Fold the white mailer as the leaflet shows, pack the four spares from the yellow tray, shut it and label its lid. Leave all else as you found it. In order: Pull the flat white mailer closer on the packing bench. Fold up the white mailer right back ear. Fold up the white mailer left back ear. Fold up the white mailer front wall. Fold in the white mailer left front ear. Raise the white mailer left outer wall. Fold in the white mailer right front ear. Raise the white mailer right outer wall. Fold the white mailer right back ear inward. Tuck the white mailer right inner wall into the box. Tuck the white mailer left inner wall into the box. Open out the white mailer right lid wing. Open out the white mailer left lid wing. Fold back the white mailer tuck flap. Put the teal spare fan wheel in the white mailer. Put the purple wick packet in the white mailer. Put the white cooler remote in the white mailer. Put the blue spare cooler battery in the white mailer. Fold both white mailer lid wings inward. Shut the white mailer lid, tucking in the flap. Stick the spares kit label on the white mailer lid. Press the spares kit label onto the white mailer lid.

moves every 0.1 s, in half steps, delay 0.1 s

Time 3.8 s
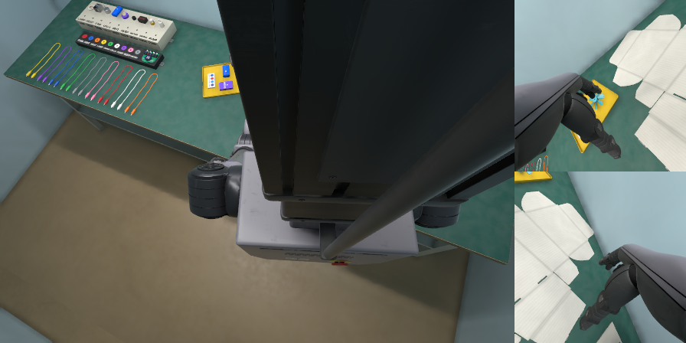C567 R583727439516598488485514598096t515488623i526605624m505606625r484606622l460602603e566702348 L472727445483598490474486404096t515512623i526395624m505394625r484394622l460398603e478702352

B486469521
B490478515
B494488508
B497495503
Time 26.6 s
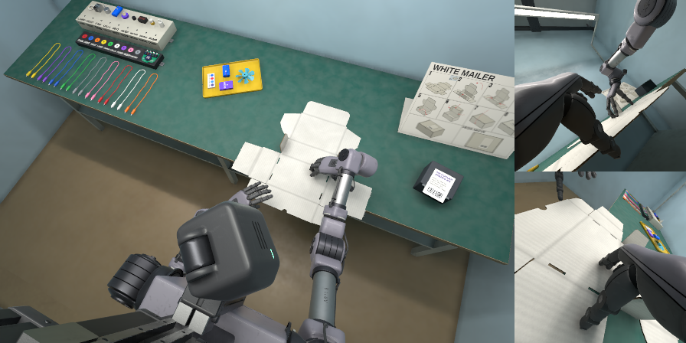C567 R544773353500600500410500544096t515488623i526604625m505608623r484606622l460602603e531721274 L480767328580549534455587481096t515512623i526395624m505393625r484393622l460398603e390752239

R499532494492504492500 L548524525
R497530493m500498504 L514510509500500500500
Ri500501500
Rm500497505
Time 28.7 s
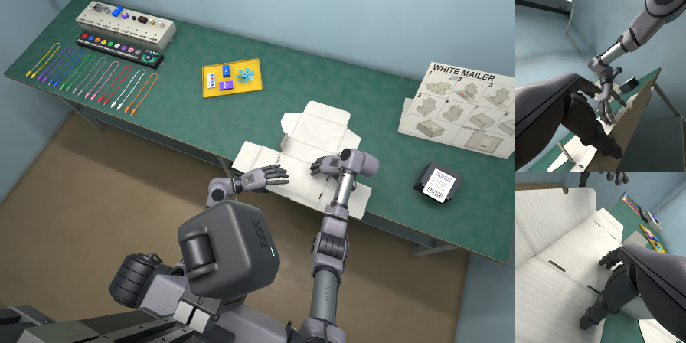C567 R544773353499600502410499543096t515488623i526605624m505609625r484606622l460602603e532722274 L493752340570571512430571488096t517513623i526395624m505393625r484393622l460398603e414755258

Rm500490503 L530488550495514532500
R492534480488498491500 L530500558498506528500
Rm500488504 L526516564499494520500t496497501
L521528562499486514500t495497500
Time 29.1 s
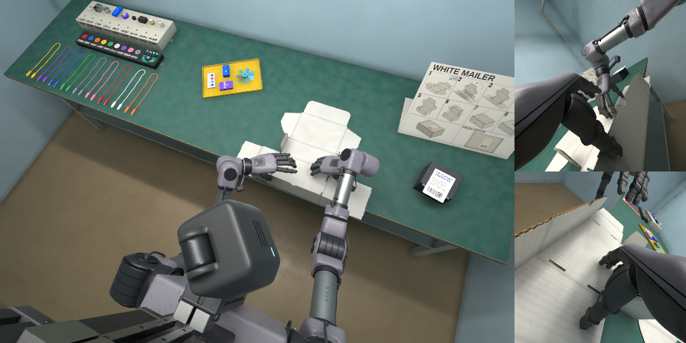C567 R544773353499600502410499543096t515488623i526605624m505609625r484606622l460602603e532722273 L499751352555583506417555491096t518512623i526395624m505393625r484393622l460398603e428750275

Rm500487504 L516536555500482508500t494498500
L511536542501482506500
Rm500487504 L504526517t494499499
R494534480m500486503 L496512491504502499500t490497500
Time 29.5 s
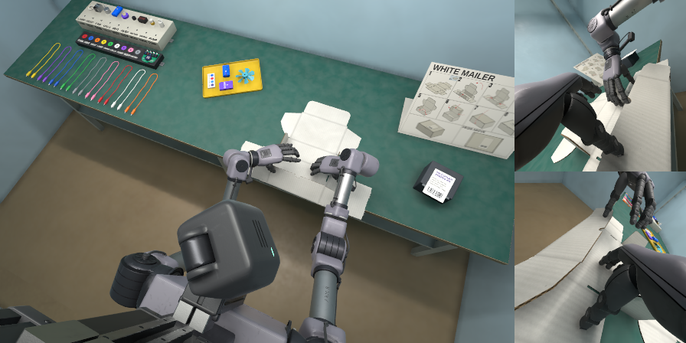C567 R544773353499600502410499543096t515488623i526605624m505609625r484606622l460602603e532722273 L503756363548587510416549479096t521512623i526395624m505393625r484393622l460398603e434747280

L483492457506516493500t489496500
R494534482488500491500 L471478428505522487500t489494501
R493534484488502491500m500485504 L462476413504518481500t493496500
L456490414503510476500t497497500
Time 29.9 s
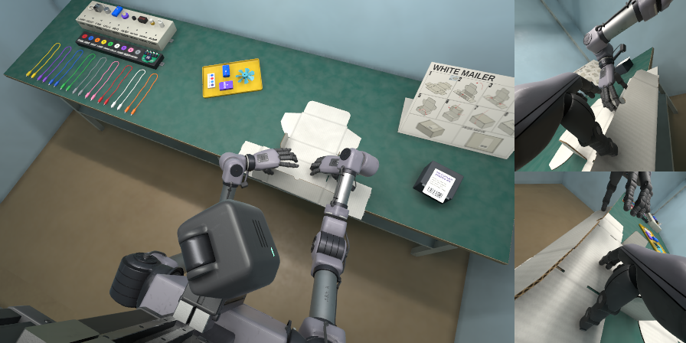C567 R544773353499600501410498543096t515487623i526605624m505607624r484606622l460602603e532722274 L499752354553584508417554487096t511508623i526395624m505393625r484393622l460398603e432749277

R497532485490504490500m500486504 L449508429503500476500t500499500
L440522456503494480500t502500500
L431536488501490486500t504504500
L426542520500488492500t505505500
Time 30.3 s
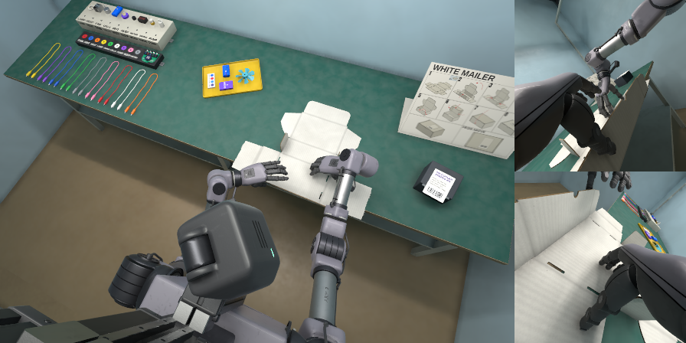C567 R544773353499600502410498544096t515487623i526605624m505607625r484606622l460602603e531722274 L489754343564576512425565488096t510506623i526395624m505393625r484393622l460398603e416754264

Rt501501500m500486504 L422544535498486498500t504505500
L433540532498488500500
R499534485 L461524516
L487510501500498500500
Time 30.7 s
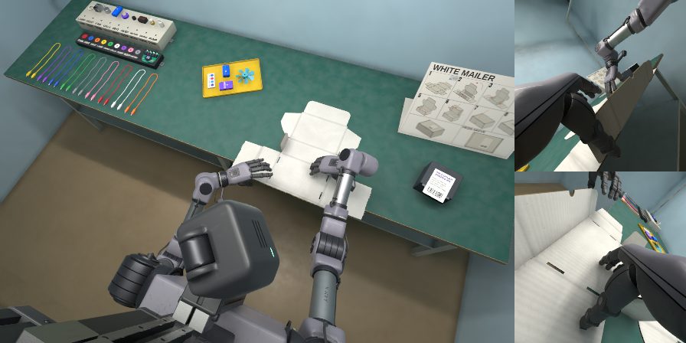C567 R544773353499600502410498544096t515488623i526605624m505606625r484606622l460602603e531722274 L475762350565574517428567481096t515512623i526395624m505393625r484393622l460398603e395753265

hold
hold
Rm500487504
hold
L499502494
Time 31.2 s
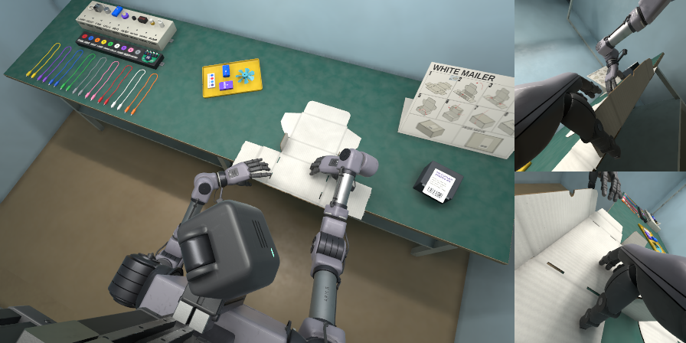C567 R544773353499600502410498544096t516488623i526605624m505606625r484606622l460602603e531722274 L475762350565574517428567481096t515512623i526395624m505393625r484393622l460398603e393752266

R499534485 L502502492
hold
hold
hold
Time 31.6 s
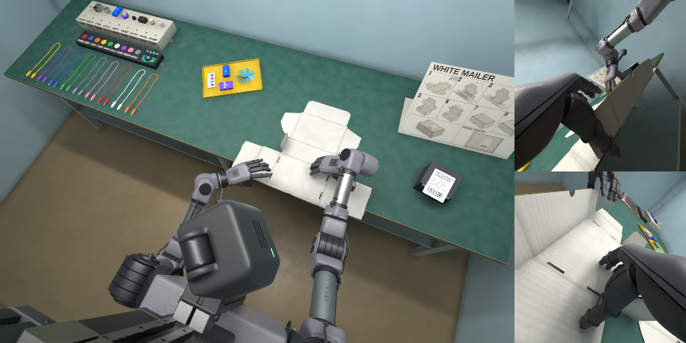C567 R544773353499600502410498544096t516488623i526605624m505606625r484606622l460602603e531722274 L475762350565574517428567481096t515512623i526395624m505393625r484393622l460398603e394753265

hold
hold
Rm500488503
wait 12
L505494524500504500500
L515484549500508500500
Rm500489503 L529476560500514500500
